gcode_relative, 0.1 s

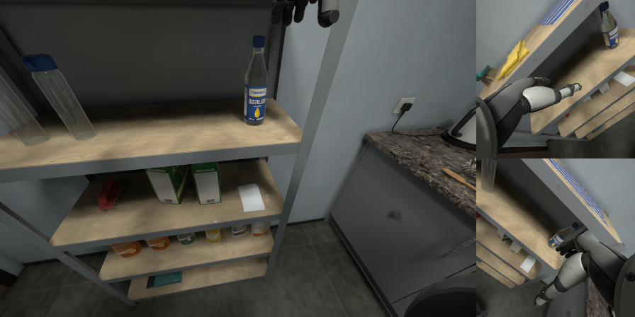R 351 -102 1419, 0 0 -100, 100 0 0, 81, tips 13 -10 103, 18 89 104, 3 90 105, -11 90 102, -24 88 86. L 373 217 1437, 0 0 -100, -100 0 0, 57, tips 66 -43 89, 21 -112 91, 3 -114 98, -12 -106 95, -26 -92 83. Camera 152 -14 1413, 77 -12 -62, -16 -99 0

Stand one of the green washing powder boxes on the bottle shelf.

T2 G91 G1 X0.0 Y0.0 Z0.0 A0.0 B0.0 C0.0 S24.4
T2 M100 (thumb) -1.3 -1.2 -0.6
